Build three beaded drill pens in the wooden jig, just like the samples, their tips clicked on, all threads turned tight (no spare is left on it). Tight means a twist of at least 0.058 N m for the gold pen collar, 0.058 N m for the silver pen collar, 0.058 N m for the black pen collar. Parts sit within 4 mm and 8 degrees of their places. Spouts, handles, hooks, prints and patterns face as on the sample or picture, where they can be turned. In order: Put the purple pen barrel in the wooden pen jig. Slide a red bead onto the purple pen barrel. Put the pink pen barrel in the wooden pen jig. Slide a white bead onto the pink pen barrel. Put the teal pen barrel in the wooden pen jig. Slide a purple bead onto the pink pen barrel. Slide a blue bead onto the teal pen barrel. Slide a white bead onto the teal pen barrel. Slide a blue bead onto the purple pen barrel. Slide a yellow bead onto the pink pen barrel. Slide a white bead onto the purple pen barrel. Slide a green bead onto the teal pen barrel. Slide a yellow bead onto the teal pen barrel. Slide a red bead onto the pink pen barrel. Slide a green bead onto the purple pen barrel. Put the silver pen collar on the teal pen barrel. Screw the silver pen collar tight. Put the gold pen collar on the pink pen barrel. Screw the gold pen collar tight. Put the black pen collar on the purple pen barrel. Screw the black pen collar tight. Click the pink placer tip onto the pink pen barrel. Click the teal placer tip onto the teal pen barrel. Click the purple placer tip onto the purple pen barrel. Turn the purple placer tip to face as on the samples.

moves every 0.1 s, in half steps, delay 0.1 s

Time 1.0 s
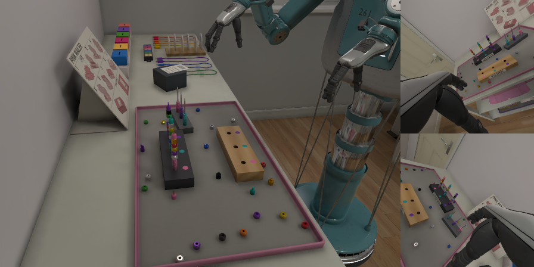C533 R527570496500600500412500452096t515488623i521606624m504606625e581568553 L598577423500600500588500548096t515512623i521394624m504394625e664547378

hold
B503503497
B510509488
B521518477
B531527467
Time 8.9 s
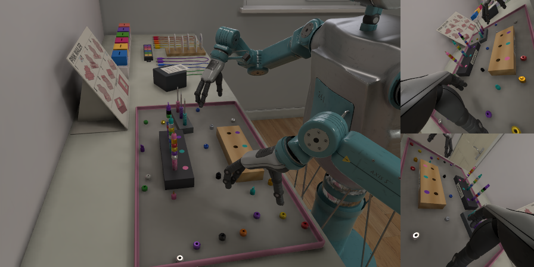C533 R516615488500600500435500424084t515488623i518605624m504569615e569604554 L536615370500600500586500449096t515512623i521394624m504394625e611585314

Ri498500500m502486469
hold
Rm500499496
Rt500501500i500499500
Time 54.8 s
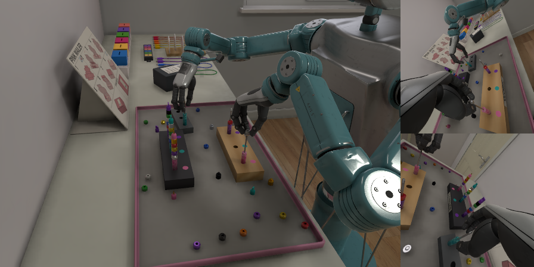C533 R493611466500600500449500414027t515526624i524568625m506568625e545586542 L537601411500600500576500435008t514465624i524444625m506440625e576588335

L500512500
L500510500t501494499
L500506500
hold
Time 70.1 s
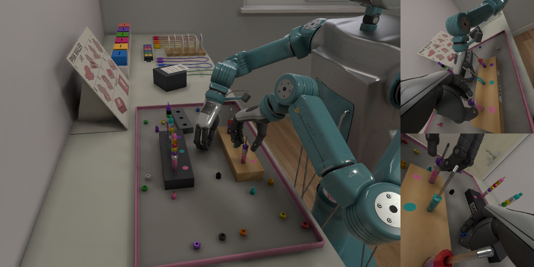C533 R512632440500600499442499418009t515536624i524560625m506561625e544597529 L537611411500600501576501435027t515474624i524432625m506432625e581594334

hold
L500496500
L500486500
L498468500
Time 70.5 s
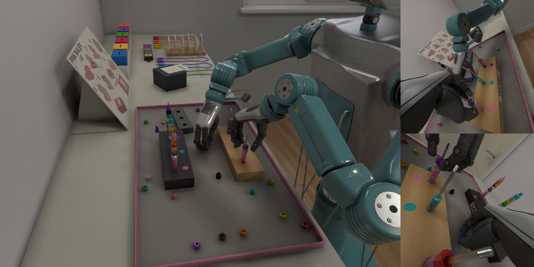C533 R512632440500600499442499418009t515536624i524559625m506561625e544597529 L537611411500600501576501435027t515474624i524432625m506432625e581594334

L496450499
R500496500 L488434498
R502488500 L472422497
R507472497 L450428493498500500500
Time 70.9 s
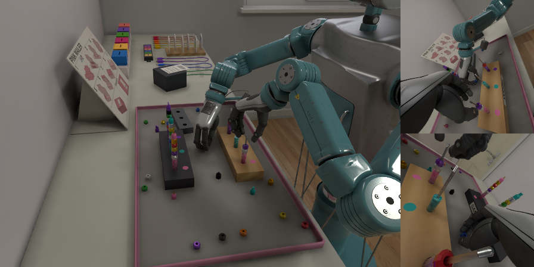C533 R512631440500600500442499418009t515536624i524559625m506561625e544597529 L535599411500600501576501435027t515474624i524432625m506432625e574587336

R513456494500498500500 L429448490
R524440488500496500500 L411470489
R535426486500494500500 L401484487
R544416481500494500500 L397492486
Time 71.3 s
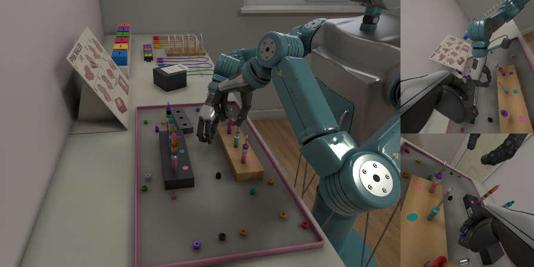C533 R515621438499600499444499417009t515536624i524559625m506561625e541593527 L520590409500600500576500435027t515474624i524432625m506432625e567580341

R548414480500494498500 L395494484
R548418480500494498500 L395494486
R546426482500494500500 L395492486
R544442483500496500500 L395494486
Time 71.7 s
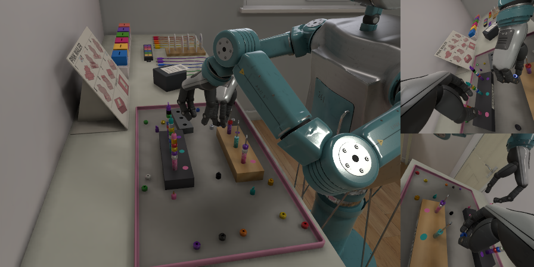C533 R524606435500600499447499415009t515536624i524559625m506561625e537587522 L501588406501600500576499435027t515474624i524432625m506432625e562577347

R537462484500496500500e486472477 L395496484
R526482488 L403510485500500502500
R513500494 L419530490
R507508497 L440558494
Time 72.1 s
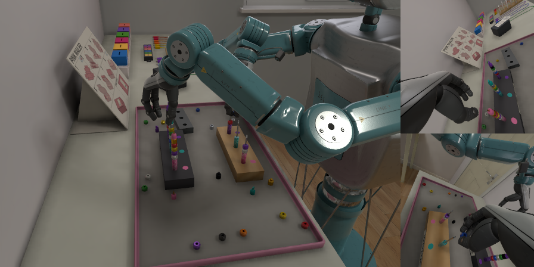C533 R532597431499600500449499414009t515536624i524559625m506561625e534581517 L478588403501600500576499435027t515474624i524432625m506432625e554568363

R502508498 L460584495
R500504500 L479600494
L492606499
L498596500e511548494
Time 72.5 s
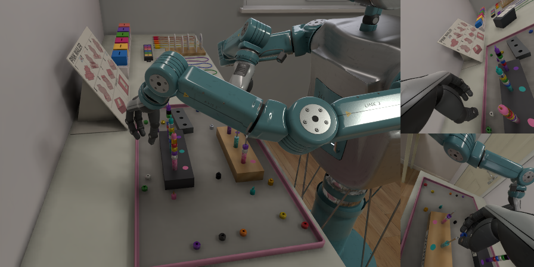C533 R532598431500600499449499414009t515536624i524559625m506561625e535582517 L470606402501600500576500435027t515474624i524432625m506432625e554575366

L500582500e509536495
L500560498
L500540500
L500520500
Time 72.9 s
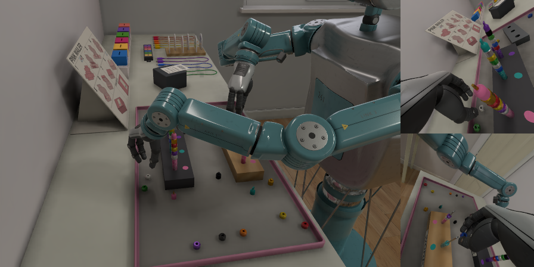C533 R532598431500600499449499414009t515536624i524559625m506561625e535582517 L470621402500600500576500435027t515474624i524432625m506432625e556581366

L500510502
hold
hold
hold
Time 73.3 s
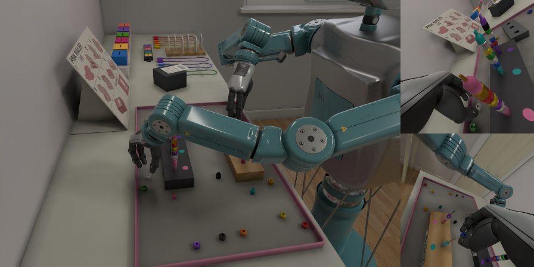C533 R532598431500600499449499414009t515536624i524559625m506561625e535582517 L470623402500600500576500435027t515474624i524432625m506432625e556582366

hold
R502502498
R506504499
R509506497
R506508499
R504510499
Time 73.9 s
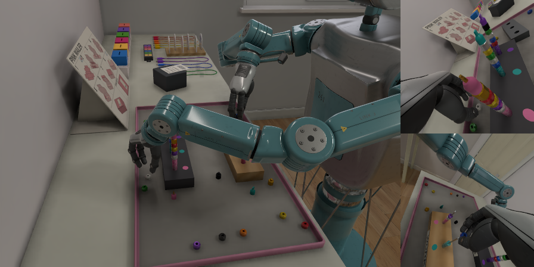C533 R534599431499600499449499414009t515536624i524559625m506561625e535583517 L470623402500600500576500435027t515474624i524432625m506432625e556581366

R502512500
R500512500
R498512500
R500512500
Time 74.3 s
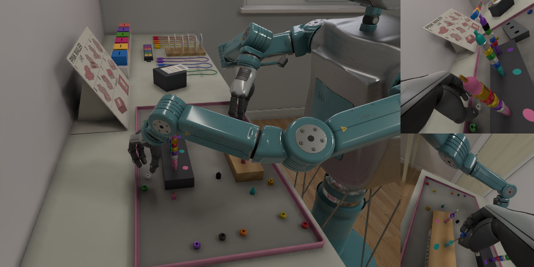C533 R534602431500600499449499414009t515536624i524559625m506561625e535584517 L470623402500600500576500435027t515474624i524432625m506432625e556581366

R500510500
hold
hold
hold
R500506500 L500512498
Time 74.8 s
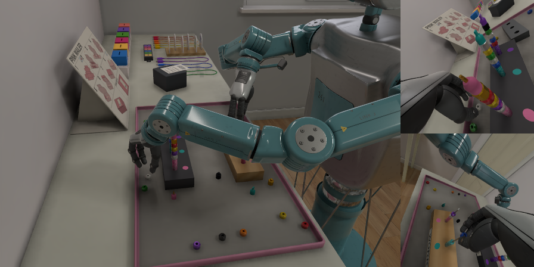C533 R534603431500600499449499414009t515536624i524559625m506561625e536585518 L470623402500600500576500435027t515474624i524432625m506432625e556581366

R500514500 L502524498
R500526500 L502534500
R500534498 L500534500
R500540498 L500530500
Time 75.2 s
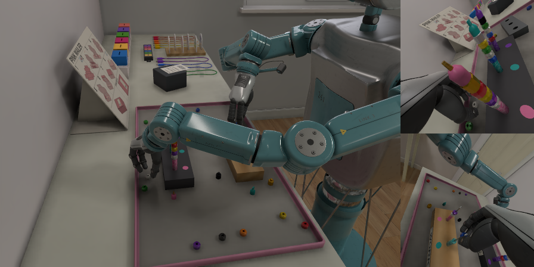C533 R534607431500600499449499414009t515536624i524559625m506561625e536587518 L471628402500600500576500435027t515474624i524432625m506432625e556583367

R500538500 L500518500t500497500i500501500m500503500
R500530500 L500508500t500495500i500504500m500505500
R500520500t501505499i499497499m500497499 Lt500495500m500505500
Rt500502500i500499500m500499500 Lt500495500i500504500m500505500
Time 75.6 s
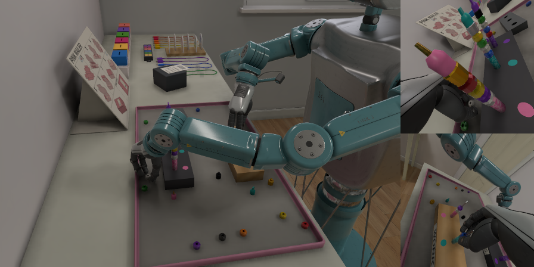C533 R534614430499600499449499414009t515536624i524559625m506561625e539592520 L470631402500600500576500435019t515470624i524435625m506436625e556585368

R500504500t500499500i500501500m500501500 Lt500496500i500504500m500505500
Ri500502500m500501500 Lt500496500i500504500m500505500
Rt500499500i500502500m500502500 Lt500496500i500504500m500505500
Rt500498500i500503500m500503500 Lt500501500i500504501m500501500
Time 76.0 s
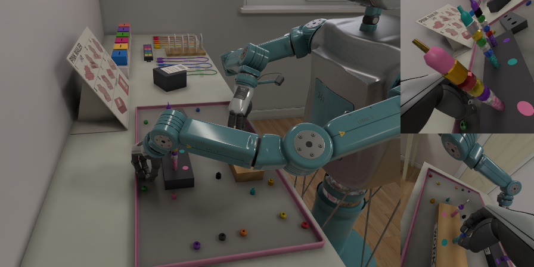C533 R534615430500600499449499414012t515534625i524561625m506562625e539592520 L470632402500600500576500435011t515466625i524440625m506441626e556585368

Rt500493500i500505500m500506500 Li500504500m500500499
Rt500492500i500506500 Lt500495498i500500499m500503498
Rm500503500 Lt501489497i499501498m500505498
Lt501491498i499500499
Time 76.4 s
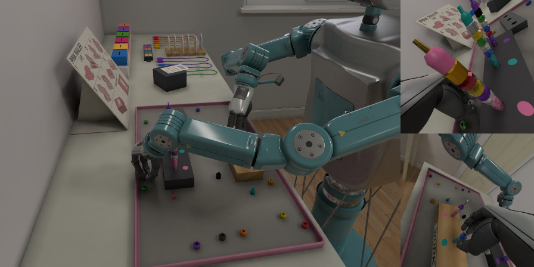C533 R534615430500600499449499414024t515528625i524567625m506568625e539592520 L471632402500600500576500435010t515466624i524442625m507441625e556585368

Lt501492498i499502499
Li500503499m499506498
hold
Lt500492498
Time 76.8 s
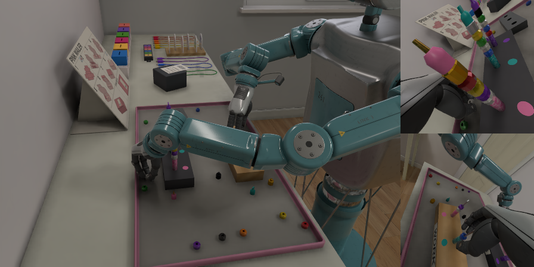C533 R534615430500600499449499414027t515526625i524568625m506568625e539592520 L471632402500600500576500435008t516465624i524441625m506442625e556585368

R500498500 Lm500505498
R500490500
R500478500 L500498500
R500458500500504500500 L500490500
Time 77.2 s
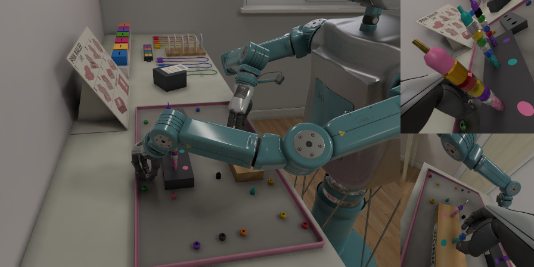C533 R534612430500600499449499414027t515526625i524568625m506568625e538591519 L471632402500600500576500435008t515465624i524441625m506442625e556585368

R500436500500508500500 L500478500
R499418506500514500500 L502458500
R496410513500518500500 L504438501
R489426529500518500500 L508418503
